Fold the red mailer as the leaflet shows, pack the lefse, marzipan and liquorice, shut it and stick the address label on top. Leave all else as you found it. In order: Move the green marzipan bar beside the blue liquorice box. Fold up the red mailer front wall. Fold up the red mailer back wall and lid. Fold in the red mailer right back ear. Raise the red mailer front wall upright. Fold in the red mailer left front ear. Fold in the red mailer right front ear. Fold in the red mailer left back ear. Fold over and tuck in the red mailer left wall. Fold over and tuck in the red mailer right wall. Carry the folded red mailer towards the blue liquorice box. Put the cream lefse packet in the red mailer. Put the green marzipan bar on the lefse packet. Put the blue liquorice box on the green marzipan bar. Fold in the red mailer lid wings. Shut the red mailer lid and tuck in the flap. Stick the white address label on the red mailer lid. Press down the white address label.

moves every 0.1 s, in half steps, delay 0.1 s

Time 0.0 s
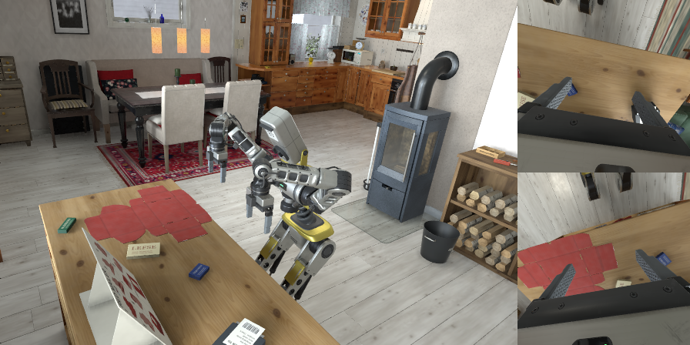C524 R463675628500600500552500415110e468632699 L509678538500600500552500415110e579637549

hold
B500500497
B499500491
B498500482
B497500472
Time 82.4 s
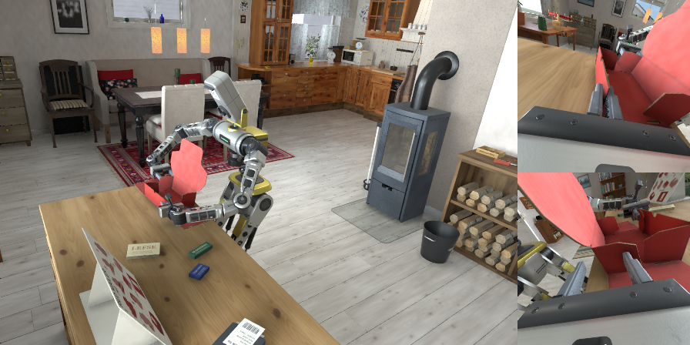C524 R387728728563514424423500436067e388688824 L394728659446514583584500554006e492709632

R524502465500500500489
R524502459
R517500464500498500475 L500500500
R516498466
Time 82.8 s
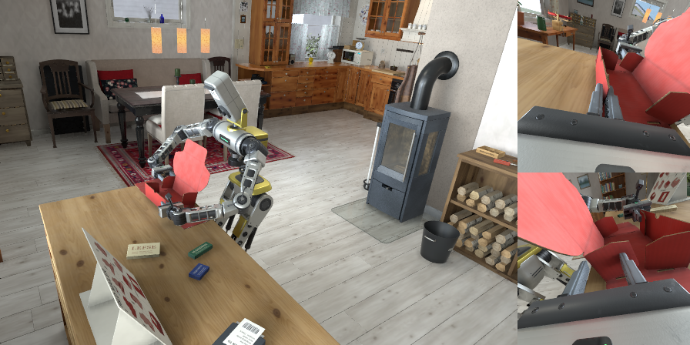C524 R391728722563514424423500436057e388690822 L395728659447514584584500554006e492709632

R519500470500500500480
R519500482
R517498491500502500493
R512500498498500500493
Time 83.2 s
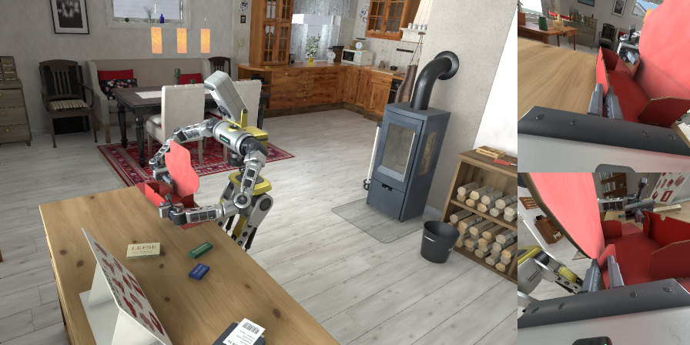C524 R395728717564514424423500436014e387692819 L395728658446514583584501554006e493708632

R506500501498500500500
hold
hold
hold
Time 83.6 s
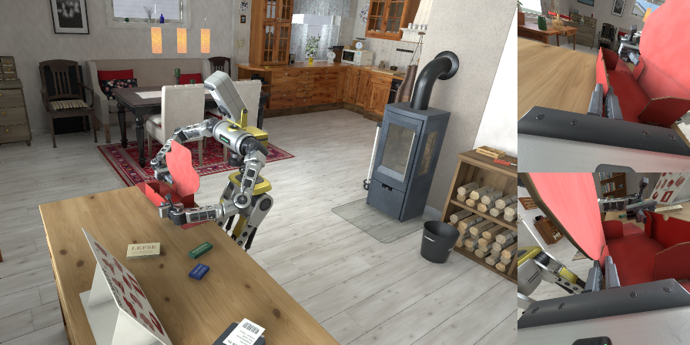C524 R396728717563514424423500436007e387692820 L395728658447515583584501554006e493708632

R507500497500502500500 L499500506502500500500
R515500495500504500500 L503500506
R521500494500506500500 L505500503
R525498493500508502500 L505500503
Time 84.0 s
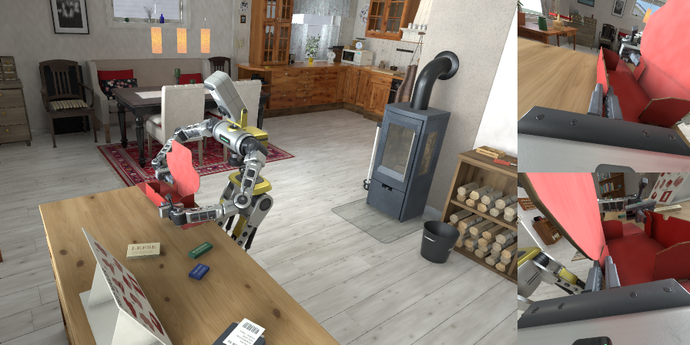C524 R397728717562514423422501438007e388691821 L395728658446514583584501554006e493709632

R525498491500508502500 L504500501
R525498491498508500500 L506500501
R523500491498506500500 L505500503500498498500
R519500494500506500500 L503500504
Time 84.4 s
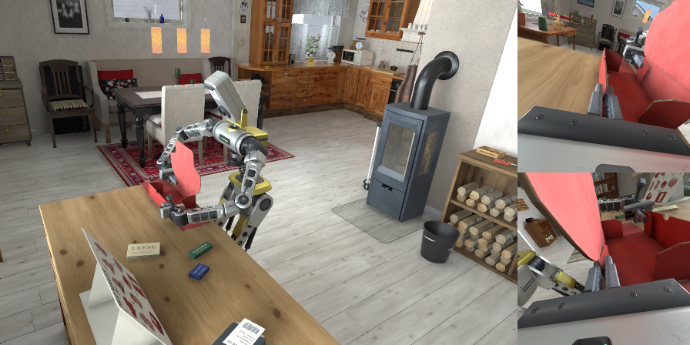C524 R402728716557514419418500443007e390691824 L396728657446514583584501554006e494708632

L501500504
hold
hold
L492500502500498500516
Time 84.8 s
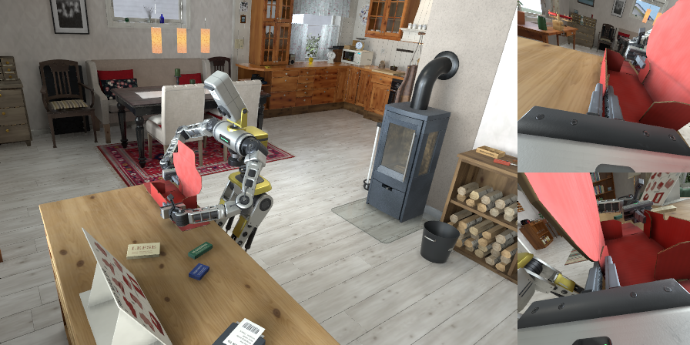C524 R405728716554514417416500445007e391691825 L397728657447514583584500554006e495708631

L490500500500498500540
L497500493500498500540
L509500484500498500530
L518500476
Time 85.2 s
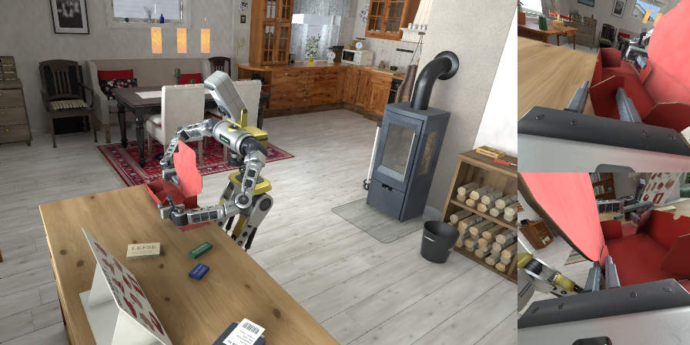C524 R405728715554514417416500445007e391691825 L397728656446514583584500554062e494708632

L523500471500498500504
L531498451
L539492441500500500509
L539462468502500502500
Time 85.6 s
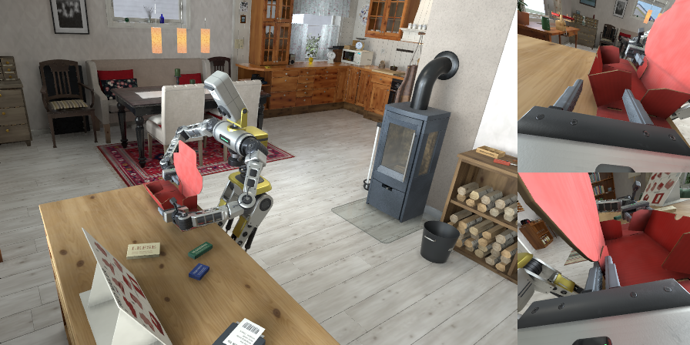C524 R405728715554514417416500445007e391691825 L403728648445514582583500555082e498707630

L536430509505500503528
L543422541507500505500
L546434550512502508500
L533462534
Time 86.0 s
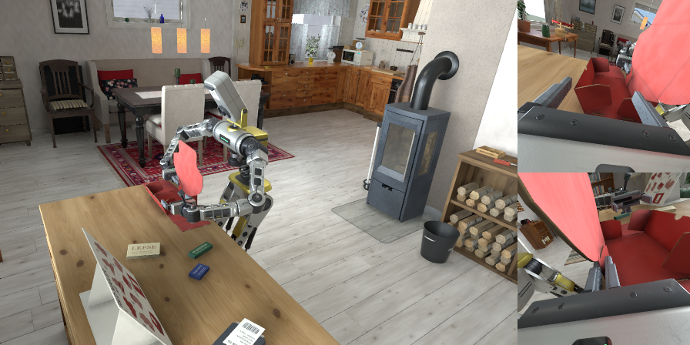C524 R405728715554514417416500445007e391691825 L412714651445509583583500555110e509703627

hold
hold
hold
hold
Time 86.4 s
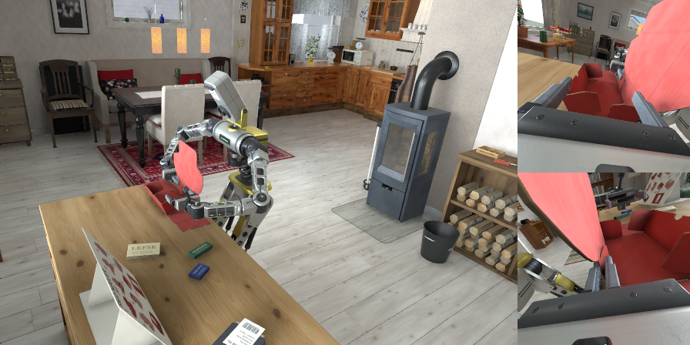C524 R405728715554514417416500445007e391691825 L414711654445506584584500555110e514703627

hold
L502498502
L504498501
hold
hold
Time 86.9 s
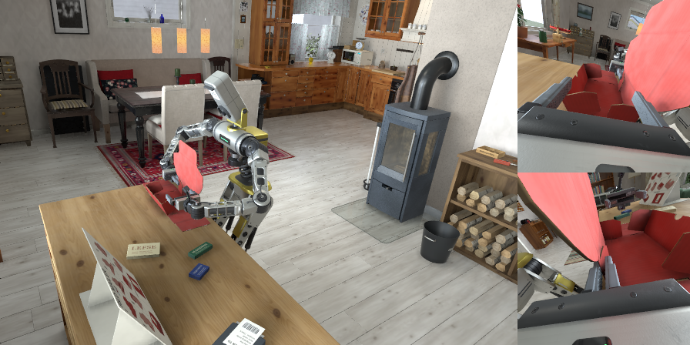C524 R405728715554514417416500445007e391691825 L415711654445506584584500555110e514703627

L496510540
L490520573500498500500
L488526563
L490530531
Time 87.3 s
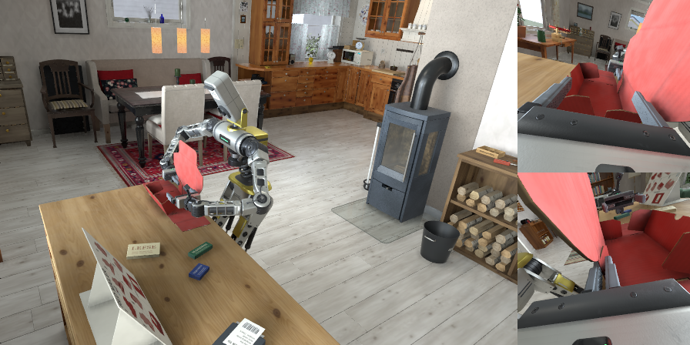C524 R405728715554514417416500445007e391691825 L414714664445506583583500555110e515705628

L494530509
L500524502500500500480
L506522501
L509520502502500498477
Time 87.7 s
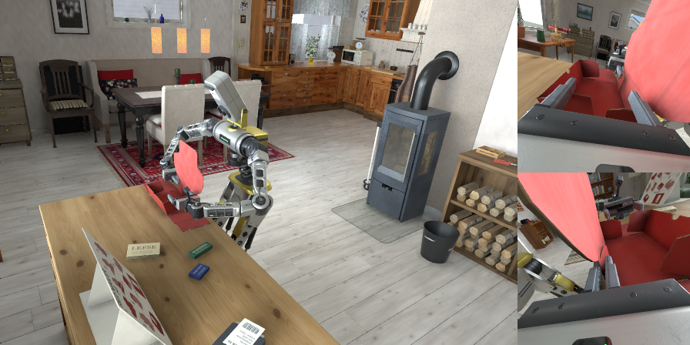C524 R405728715554514417416500445007e391691825 L413718666445505583583502555089e514708630

L508518500e508496498
L506512501499500496490
L504512501
L504508501500500498495
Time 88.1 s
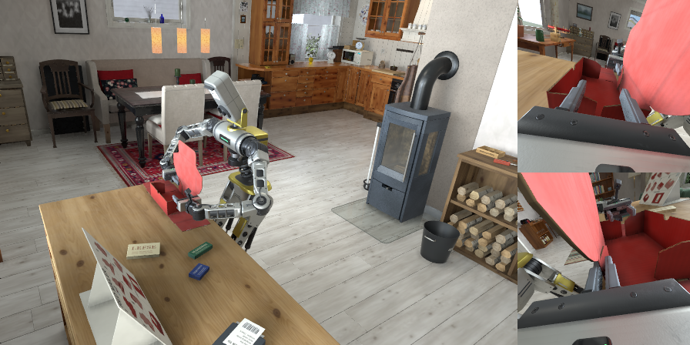C524 R405728715554514417416500445007e391691825 L414720667445505583584501555061e515708630

hold
L502504500
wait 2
R501500496500500500507
R503500493500500500522
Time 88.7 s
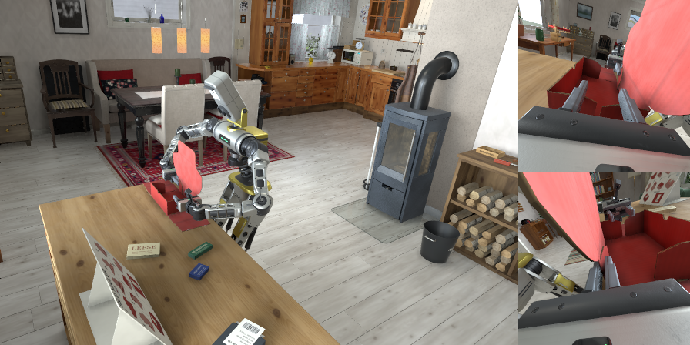C524 R405728715554514417416500445007e391691825 L414720667445505583583500555056e515708630

R493500497
R481500508500500500512
R472500516
R470500524500500500504
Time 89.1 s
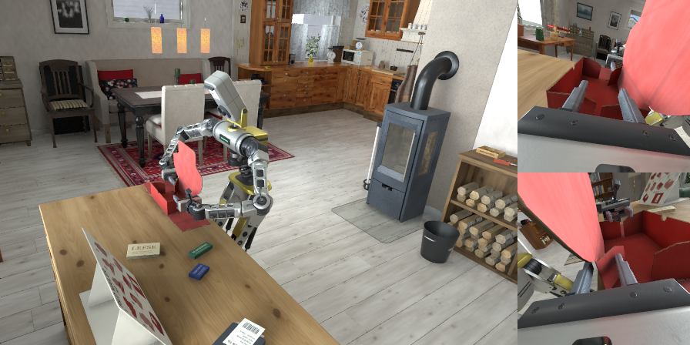C524 R403728715554514417416500445041e390691825 L414720667445505583584500555056e515708630

R464500544e503478518
R455500564500500500490e507466527
R440494577511504502500
R427488577523512504500
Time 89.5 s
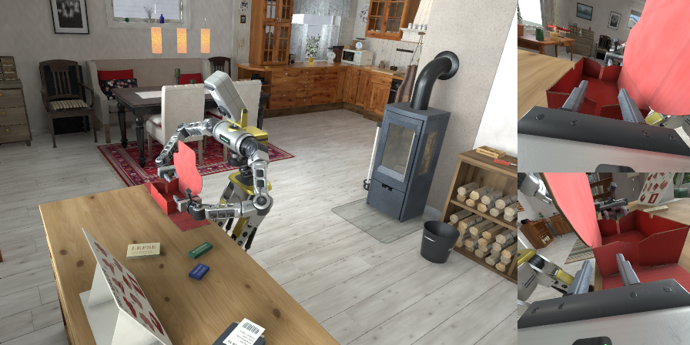C524 R395728725554514417416500445041e391686829 L414720667445505583584500555056e515708630

R431488564536524499504
R442492548546536493511 L502506500500500498510
R454496535549542490500 L502508500
R459498528551544490507
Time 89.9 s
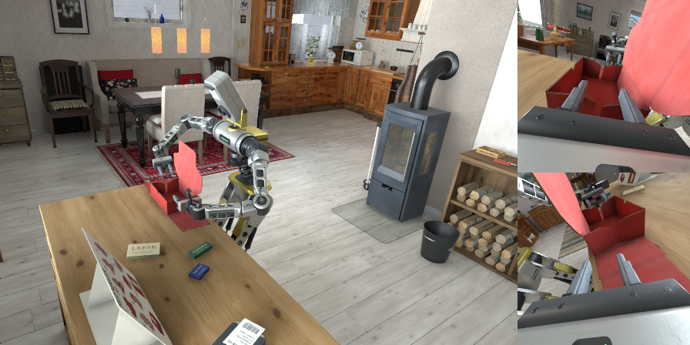C524 R381725739540535415408513462046e396674838 L414720667445505583584500555066e515707630

R460496526551544490500 L502514498
R460496526551544488507
R462496524551544488500
R462498524549546488507
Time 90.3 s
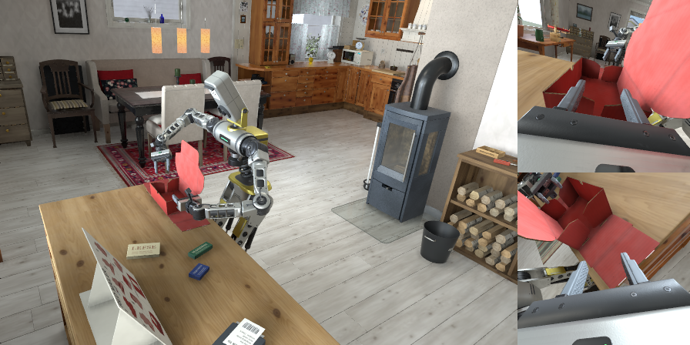C524 R372725745517564425404527501060e401666842 L414720667445505583584500555065e515708630

R460498524549546490500
R458498526551546490507
R458498526551546490500
R458498526551546490507
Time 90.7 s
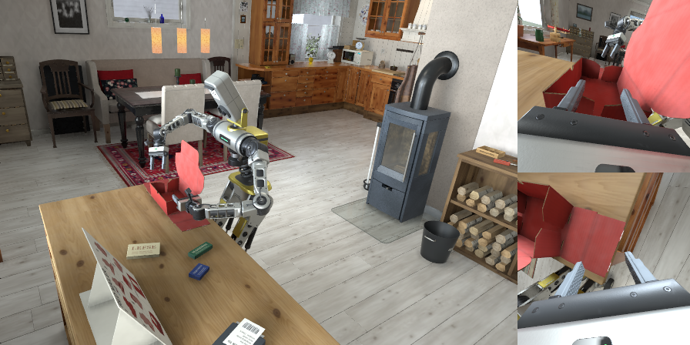C524 R364724751502587450413526542074e398667840 L414720667445504583584500555065e515708630

R460502524551546488500
R462510524549544488504
R469538520541538492500
R479560516531528494500
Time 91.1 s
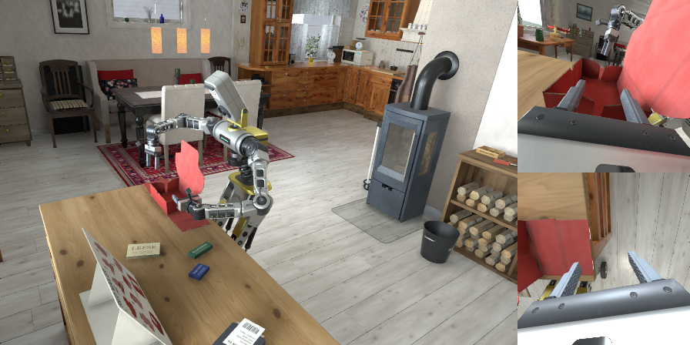C524 R355724756498599485434510575085e388674829 L414720667445504583584500555065e515708630

R487546509518514497500
R496518503
hold
R500500500500500500500
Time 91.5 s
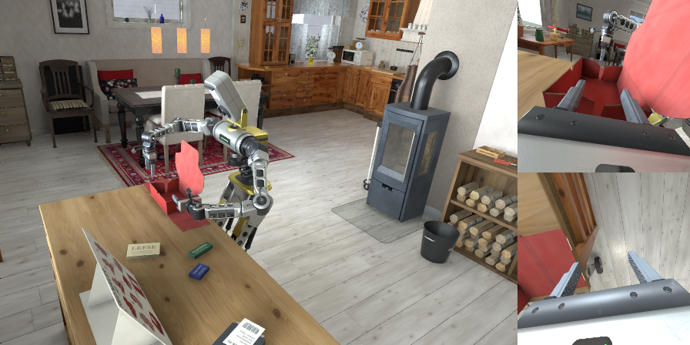C524 R352733758500600500445500584085e384678823 L414720667445504584584500555065e515708630

R500504498 L504514497498500498504
R500528502
R501550504 L506516499
R500544502
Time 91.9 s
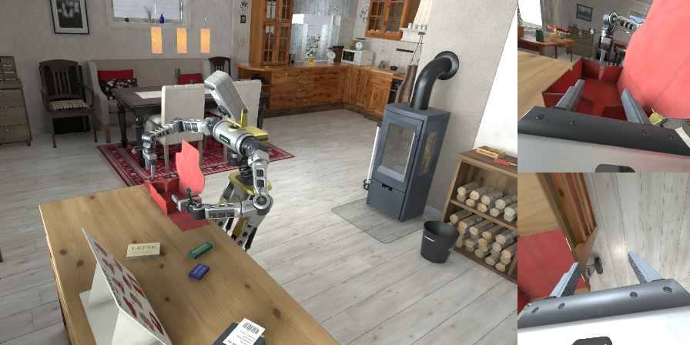C524 R353735759500600500445500584085e385678823 L414720667445504583584501555068e515708630

R503526495
R506512491500502500500e497500496
R506504489e495494495
R506498489e497498496
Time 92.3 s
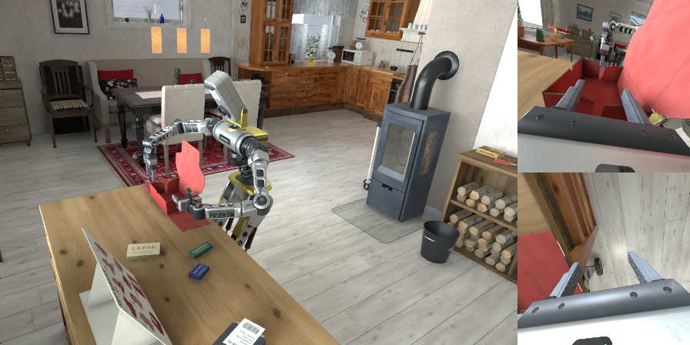C524 R353742758500600500446500584085e385680823 L414720667445504583583500555068e516708630

R506498491
R505498493
R503498493
R503496493
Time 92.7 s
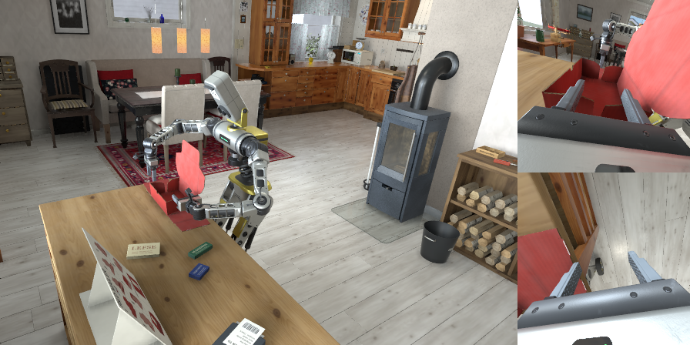C524 R354742757500600500446500584084e384680822 L414720667445504583583500555068e516707630

R503494493
R503486493
R503474493
R503462493 L504516499
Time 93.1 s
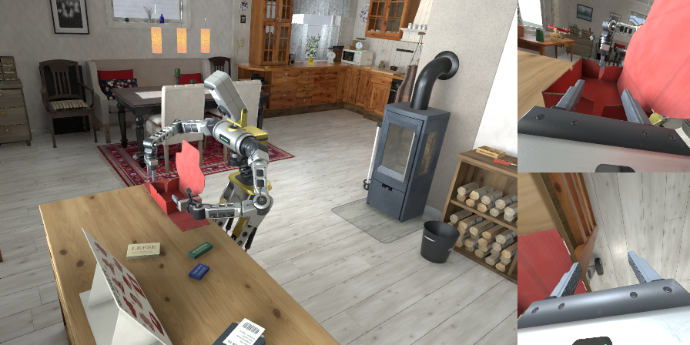C524 R354741756499600501446499584084e384680822 L414720667445504583584500555068e516707630

R504456489
R509450484493500493500
R514446479486498491500
R519444470479498486500
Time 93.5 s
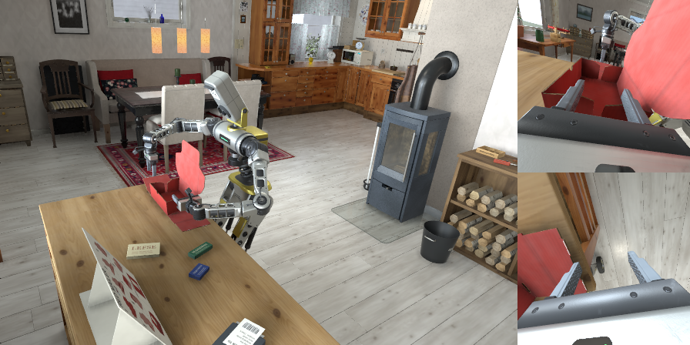C524 R355732755501600499446502584084e383677822 L414720667445504583583500555068e516707630

R524446465477500484500
R515464475484500489500
R508488488493500495500
R501500496
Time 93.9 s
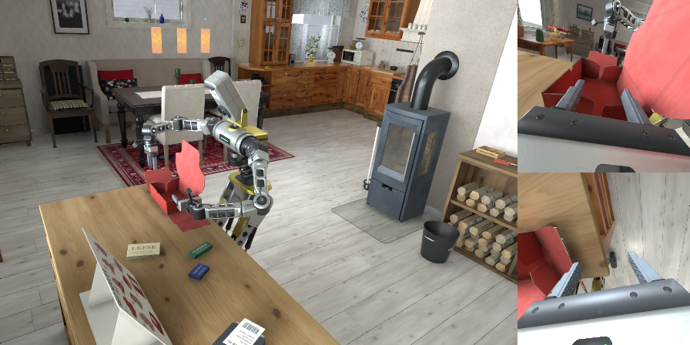C524 R359721749510598485446518583085e384675823 L414720667445504583583500555068e516707630

hold
hold
hold
R482534522512500508500 L504518499
R468568543523498514500 L504520499
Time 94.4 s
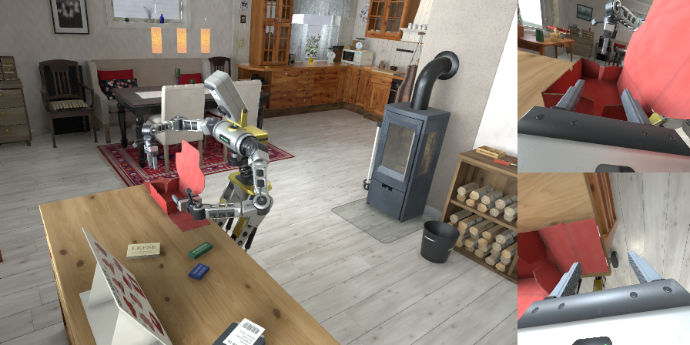C524 R359721749510598484447519582085e384675823 L414720667445504583583500555068e516707630

R469586541523498514500
R481586526516500511500
R492560510509500506500
R500528498
